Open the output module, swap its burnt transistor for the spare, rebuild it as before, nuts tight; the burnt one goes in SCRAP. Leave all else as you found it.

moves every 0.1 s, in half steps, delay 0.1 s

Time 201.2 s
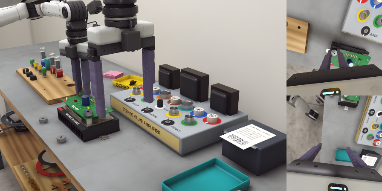C521 R488571412500600500582500557108e435505359 L446598508500600500570500429024e397532565

L499500498500620500500
L499500498500618500500
L499500498500618500500
L499500498500620500500e502502499
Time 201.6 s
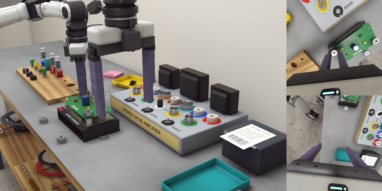C521 R488571412500600500582500557108e435505359 L446598508500600500489500401024e397534565

L500500500500610500510
L500500500500568500500
L500500500500524500500
L500500500500504500500
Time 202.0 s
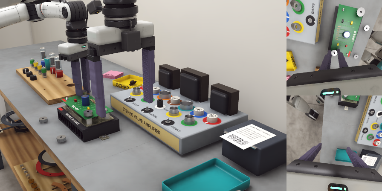C521 R488571412500600500582500557108e435505359 L446598508500600500440500420028e397534565

hold
hold
L500500500500492500500
L500500500500450500500
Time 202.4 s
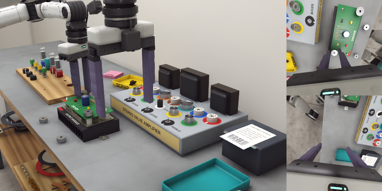C521 R488571412500600500582500557108e435505359 L446598508500600500442500419034e397534565

L500500500500406500500
L500500500500386500500e501490497
L500500500500382500500
L500500500500382500500
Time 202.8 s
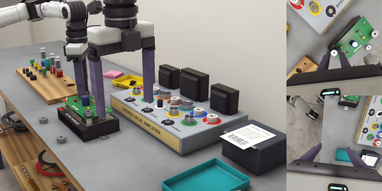C521 R488571412500600500582500557108e435506359 L446598508500600500516500401034e397533565

L500500500500382500500e498494501
L500500500500382500500
L500500500500382500500e499488498
L500500500500382500500
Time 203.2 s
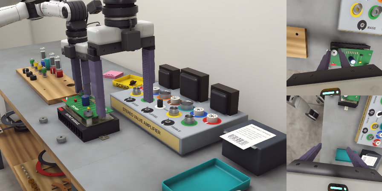C521 R488571412500600500582500557108e435505359 L446598508500600500587500450034e397531564

L500498500500382500500
L498500501500382500500e501492497
L500500500500380500500
L500500500500380500500
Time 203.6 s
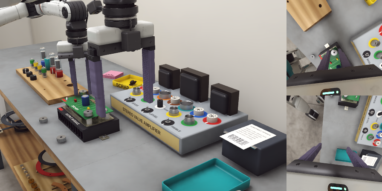C521 R488571412500600500582500557108e435505359 L446598508500600500593500536034e397530564

L500500500500382500500e499490498
L500500500500382500500
L500500500500382500500
L500502500498382501500e499490498
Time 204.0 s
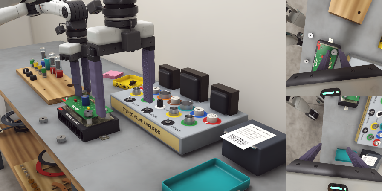C521 R488571412500600500582500557108e435505359 L446598508500600500530500595034e396528564

L500500500500382500500
L500498500500382500500
L500500500500382500500e497490499
L500500500500382500500
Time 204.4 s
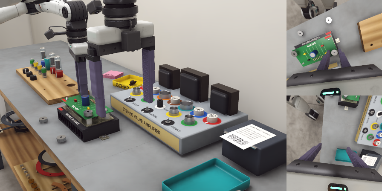C521 R488571412500600500582500557108e435505359 L446598508500600500445500584034e396526564

L500500500500382500500
L500500500500382500500e497488499
L500500500500382500500
L499500498500382500500
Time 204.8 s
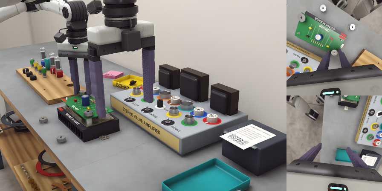C521 R488571412500600500582500557108e435505359 L446598508500600500400500510034e396524563

L500500500500390500465e496488498
L500500500500430500500
hold
L500500500500496500500
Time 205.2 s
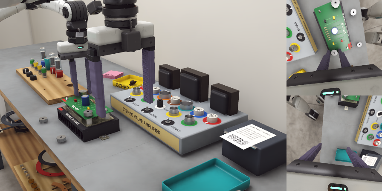C521 R488571412500600500582500557108e435506359 L446598508500600500409500458034e396522563

hold
hold
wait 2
L500500500500550500500
L500500500500600500500
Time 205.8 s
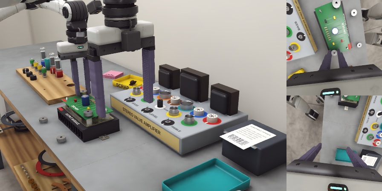C521 R488571412500600500582500557108e435506359 L446598508499600500408500462024e396523563

L500500500500616500500e500510504
L500500500500618500500
L501500502500618500500e499508503
L501500502500618500500
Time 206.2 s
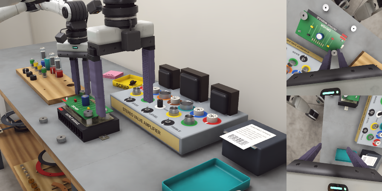C521 R488571412500600500582500557108e435505359 L446598508500600500411500546024e396525563

L503500501500618500500
L503500501500618500500e501506502
L502500499500618500500
L502500499500620500500
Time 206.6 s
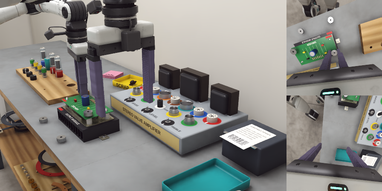C521 R488571412500600500582500557108e435505359 L446598508500600500480500598024e396527564

L502500499500620500500e501508502
L502500499500618500500
L502500499498618501500
L502500499498618501500e502504499
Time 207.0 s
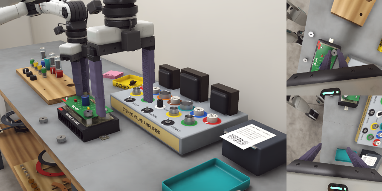C521 R488571412500600500582500557108e435505359 L446598508500600501564500577024e397530564

L502500499500618500500
L502500499500618500500
L501500497498618501500e501508502
L501500497498618501500
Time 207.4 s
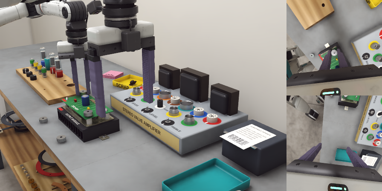C521 R488571412500600500582500557108e435505359 L446598508500600501600500499024e397531564

L501500497500620500500
L501500497500620500500e502504499
L501500497498618501500
L499500498498618501500
